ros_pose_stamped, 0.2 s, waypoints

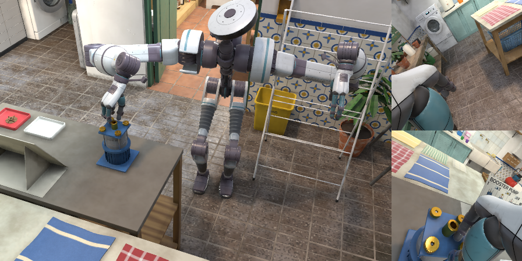R 666 -424 207, 0 -1 -100, 87 -50 0, 8, tips 21 38 153, 23 80 155, 9 54 93. L 418 529 256, 0 0 -100, -100 0 0, 119, tips 21 14 152, 30 -130 154, 6 -130 154. Base. Camera 1956 126 1253, -77 -11 -63, -17 98 4
right_pose: {position: {x: 0.6658, y: -0.4239, z: 0.2070}, orientation: {x: 0.866, y: 0.500, z: -0.004, w: 0.002}}
right_gripper: {position: 0.0082}
right_thumb: {thumb_x: 0.0212, thumb_y: 0.0382, thumb_z: 0.1528}
right_index: {index_x: 0.0233, index_y: 0.0798, index_z: 0.1548}
right_middle: {middle_x: 0.0086, middle_y: 0.0540, middle_z: 0.0930}
left_pose: {position: {x: 0.4180, y: 0.5285, z: 0.2562}, orientation: {x: 0.707, y: -0.707, z: 0.000, w: 0.001}}
left_gripper: {position: 0.1190}
left_thumb: {thumb_x: 0.0214, thumb_y: 0.0135, thumb_z: 0.1519}
left_index: {index_x: 0.0299, index_y: -0.1296, index_z: 0.1536}
left_middle: {middle_x: 0.0058, middle_y: -0.1301, middle_z: 0.1545}
base: {forward: 0.0000, left: 0.0000, turn_left: 0.000}

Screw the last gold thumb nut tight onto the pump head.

right_pose: {position: {x: 0.6512, y: -0.4454, z: 0.2088}, orientation: {x: 0.866, y: 0.500, z: 0.000, w: 0.001}}
right_gripper: {position: 0.0087}
right_thumb: {thumb_x: 0.0229, thumb_y: 0.0371, thumb_z: 0.1529}
right_index: {index_x: 0.0234, index_y: 0.0791, index_z: 0.1543}
right_middle: {middle_x: 0.0086, middle_y: 0.0539, middle_z: 0.0930}
left_pose: {position: {x: 0.4158, y: 0.5273, z: 0.2583}, orientation: {x: 0.707, y: -0.707, z: 0.000, w: 0.000}}
